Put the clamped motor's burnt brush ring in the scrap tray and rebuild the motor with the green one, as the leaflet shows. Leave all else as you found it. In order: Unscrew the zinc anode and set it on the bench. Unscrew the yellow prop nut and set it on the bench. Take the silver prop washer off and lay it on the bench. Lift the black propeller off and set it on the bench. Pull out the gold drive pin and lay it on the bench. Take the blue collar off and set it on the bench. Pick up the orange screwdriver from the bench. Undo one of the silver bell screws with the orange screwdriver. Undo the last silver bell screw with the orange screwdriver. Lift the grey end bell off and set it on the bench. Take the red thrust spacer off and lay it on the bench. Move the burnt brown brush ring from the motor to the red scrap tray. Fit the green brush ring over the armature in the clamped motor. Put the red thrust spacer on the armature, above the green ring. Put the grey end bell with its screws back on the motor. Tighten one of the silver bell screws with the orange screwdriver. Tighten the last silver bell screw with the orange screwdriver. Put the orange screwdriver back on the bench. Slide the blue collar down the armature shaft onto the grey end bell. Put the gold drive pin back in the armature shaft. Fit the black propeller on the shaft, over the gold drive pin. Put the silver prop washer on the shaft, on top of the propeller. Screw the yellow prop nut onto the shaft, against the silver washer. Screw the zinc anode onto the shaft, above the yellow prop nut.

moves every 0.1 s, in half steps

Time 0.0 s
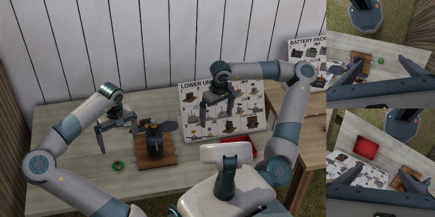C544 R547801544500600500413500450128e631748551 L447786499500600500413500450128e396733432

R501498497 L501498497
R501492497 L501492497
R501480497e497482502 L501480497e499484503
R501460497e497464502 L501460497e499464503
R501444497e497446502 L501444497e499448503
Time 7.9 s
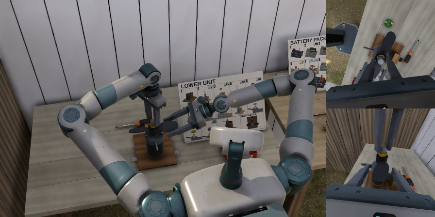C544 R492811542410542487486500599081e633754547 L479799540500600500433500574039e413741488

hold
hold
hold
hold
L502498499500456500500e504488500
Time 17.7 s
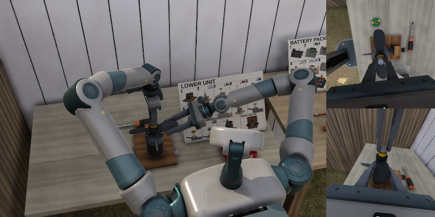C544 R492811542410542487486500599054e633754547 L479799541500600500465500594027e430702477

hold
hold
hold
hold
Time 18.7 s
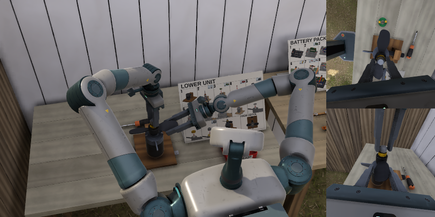C544 R492811542410542487486500599054e633754547 L479800540500600500451500587039e432700477

L501498497502506499500
L501498497500542500500
L501498497500588500500
L499500498500624500500
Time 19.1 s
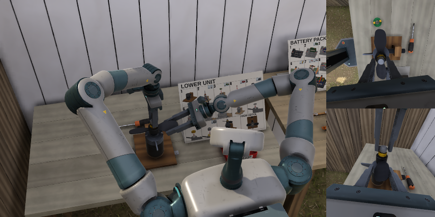C544 R492811542410542487486500599054e633754547 L479799540500600500478500598039e430702477

L499500498500640500500
L499500498500642500500
L501498497500644500500e468550516
L501498497502644499500
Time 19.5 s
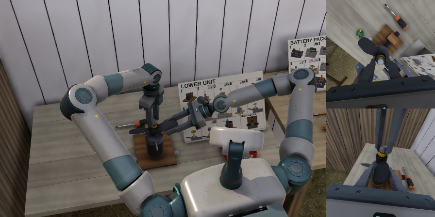C544 R492811542410542487486500599054e633754547 L479800541500600500557500582039e424711480

L501498497502644499500
L501498497500644500500e476546515
L499498498500644500500
L500498500500644500500
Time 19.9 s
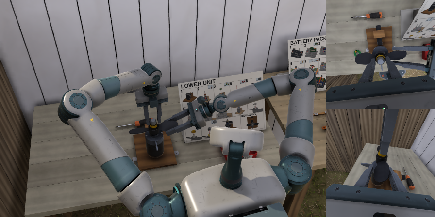C544 R492811542410542487486500599054e633754547 L479799540500600500599500513039e419718481

L501500497500644500500e483544514
L501500497500644500500
L501500497500644500500
L501498497500644500500e490538514
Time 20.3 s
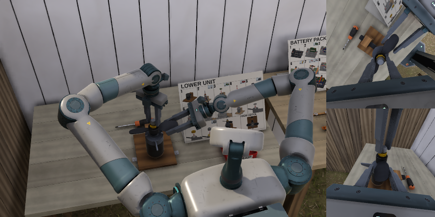C544 R492811542410542487486500599054e633754547 L479800540500600500576500435039e416725483

L501498497500644500500
L499498498500644500500
L501498497500644500500e494536513
L499500498500644500500
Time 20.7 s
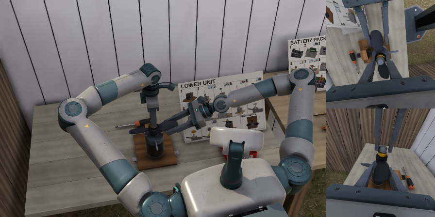C544 R492811542410542487486500599054e633754547 L479800541500600500503500400039e414731485

L501498497500644500500
L501500497500644500500e496532512
L501498497500640500500
L501498497501604502500
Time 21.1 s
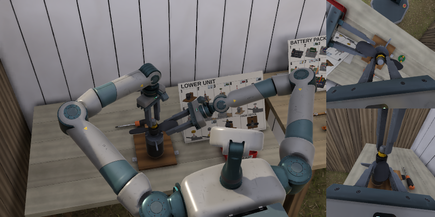C544 R492811542410542487486500599054e633754547 L479800541500600500429500430039e413736486

L501498497
hold
L501498497500504500461
hold
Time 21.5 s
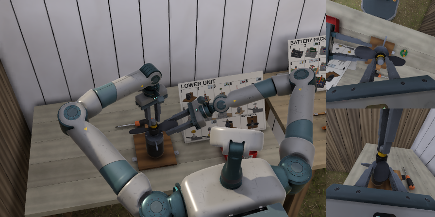C544 R492811542410542487486500599054e633754547 L479799540500600500419500442028e413737487

hold
hold
L501498497500496500500
L501498497500458500500
L501498497500412500500e506484498
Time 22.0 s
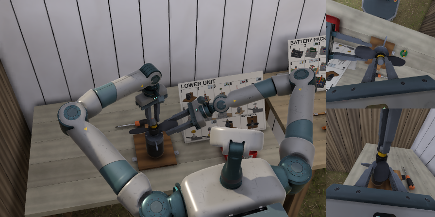C544 R492811542410542487486500599054e633754547 L479799540500600500422500438028e413737487

L501498497500376500500
L501498497500362500500e507470493
L501500497500358500500
L499500498500356500500
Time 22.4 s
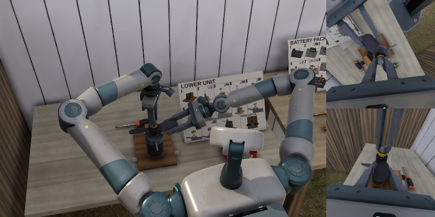C544 R492811542410542487486500599054e633754547 L479799540500600500474500403028e414732486

L501500497500354500500e510470494
L501500497502354499500
L501500497502356499500
L501500497500356500500e513466491
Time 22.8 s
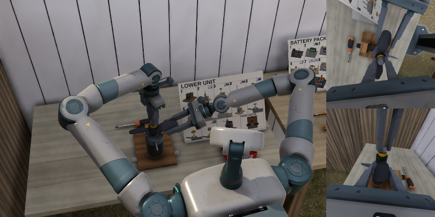C544 R492811542410542487486500599054e633754547 L479799541500600500563500423028e416727484

L501500497500356500500
L501500497500356500500
L501500497500356500500e516464492
L501500497500356500500
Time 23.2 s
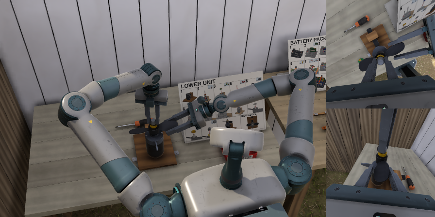C544 R492811542410542487486500599054e633754547 L479799541500600500600500495028e418721482

L501500497500354500500
L501500497500354500500e525458491
L501500497500356500500
L501500497500356500500
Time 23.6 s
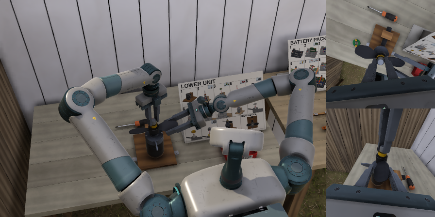C544 R492811542410542487486500599054e633754547 L479799541500600500571500571028e422713480

L501500497500356500500
L501500497500356500500
L501500497500356500500e542452492
L501500497500360500500
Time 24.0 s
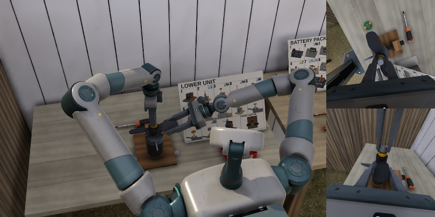C544 R492811542410542487486500599054e633754547 L479799541500600500506500600028e427706478

L501500497500396500500
hold
L501502497500480500500
hold
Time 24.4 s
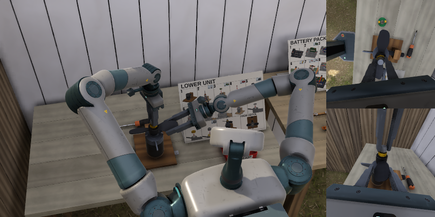C544 R492811542410542487486500599054e633754547 L479799541500600500452500588028e431700476

hold
hold
L501502497500502500511
hold
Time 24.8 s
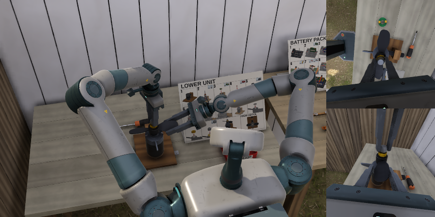C544 R492811542410542487486500599054e633754547 L479799540500600500451500587039e432700477

hold
hold
L501496497500520500500
L501496497500560500500
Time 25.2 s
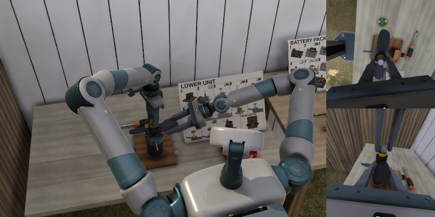C544 R492811542410542487486500599054e633754547 L479800540500600500453500588039e431701477

L502498499500600500500
L500498500500626500500
L499500498500634500500
L499498498500636500500
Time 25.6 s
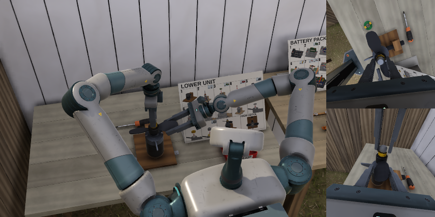C544 R492811542410542487486500599054e633754547 L479800541500600499515501599039e426708479

L501498497502636499500e471546514
L501498497502636499500
L501498497500636500500
L501500497501636502500
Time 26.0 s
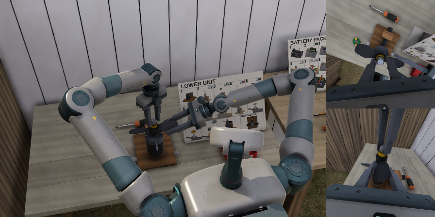C544 R492811542410542487486500599054e633754547 L479799541500600500581500559039e421715481

L499500498500634500500e483542514
L499500498500634500500
L501498497500636500500
L501498497500636500500
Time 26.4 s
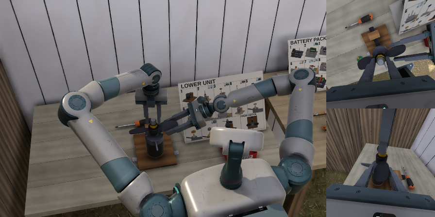C544 R492811542410542487486500599054e633754547 L479800541500600500599500485039e418721482

L501498497500636500500e487538513
L499498498500636500500
L501500497500636500500
L501498497500636500500e491536513
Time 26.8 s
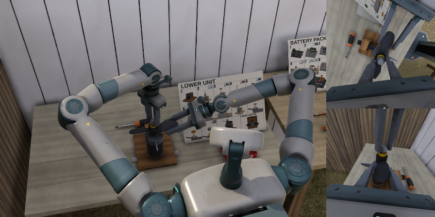C544 R492811542410542487486500599054e633754547 L479799541500600500559500419039e415728484

L501500497500636500500
L501498497500636500500
L501500497500636500500e496532512
L501498497500636500500
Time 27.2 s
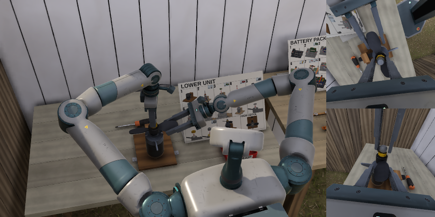C544 R492811542410542487486500599054e633754547 L479800540500600500484500401039e414733486

L501498497500616500500
L501498497500574500500
hold
hold
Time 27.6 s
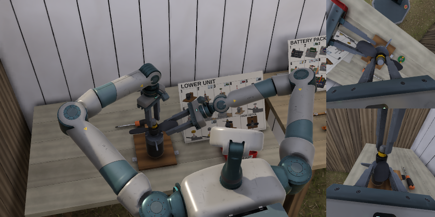C544 R492811542410542487486500599054e633754547 L479800541500600500438500422039e413736487

L501498497501502502461
hold
hold
hold
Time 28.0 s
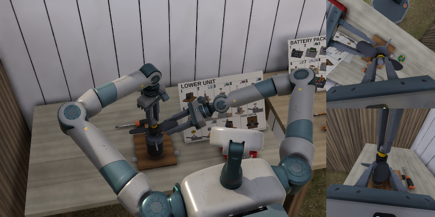C544 R492811542410542487486500599054e633754547 L479799541500600500437500422028e413736487

L499496498500492500500
L501492497500478500500
L501490497500448500500e506484498
L501490497500412500500e510474496
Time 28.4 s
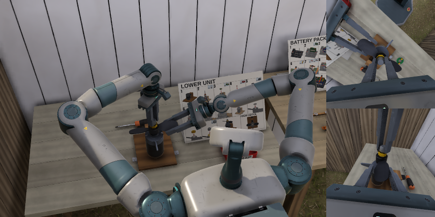C544 R492811543410542487486500599054e633754547 L479799541500600500451500413028e413736486

L501490497500380500500e510468494
L501490497500364500500e510468494
L501490497500356500500e510466494
L501490497500356500500e512464492
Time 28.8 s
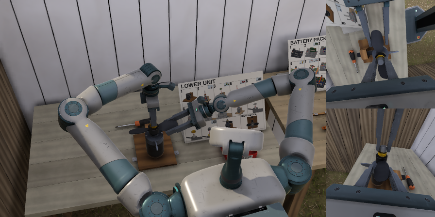C544 R492811542410542487486500599054e633754547 L479799541500600500526500403027e415730485

L501490497500356500500
L501490497500356500500
L501490497500354500500
L501492497501354502500e519460493
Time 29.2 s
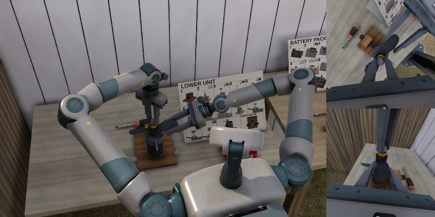C544 R492811543410542487486500599054e633754547 L479799541500600499589500455027e416725483

L501492497501354502500e521456492
L502492496501356502500e522456490
L501492497502356499500e522460490
L501492497500356500500e525458491
